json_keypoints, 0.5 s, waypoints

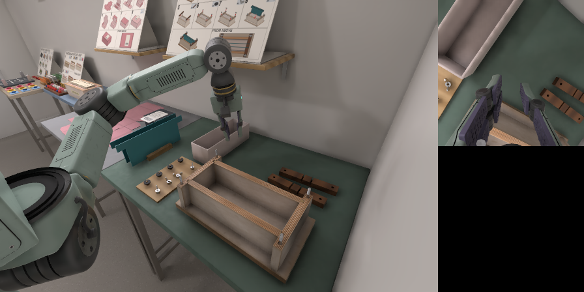R 729 -6 152, 22 -1 -98, 54 -83 13, 28. Base. Camera 252 -349 478, 64 55 -54, 62 -78 -5
{"arm": {"points": [702.4, -4.5, 269.5, 715.8, 14.0, 149.3, 741.6, -26.1, 155.6]}, "base": [0.0, 0.0, 0.000]}

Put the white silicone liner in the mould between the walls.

{"arm": {"points": [749.0, 113.6, 232.4, 794.2, 136.0, 120.9, 792.7, 87.9, 121.0]}, "base": [0.0, 0.1, 0.000]}
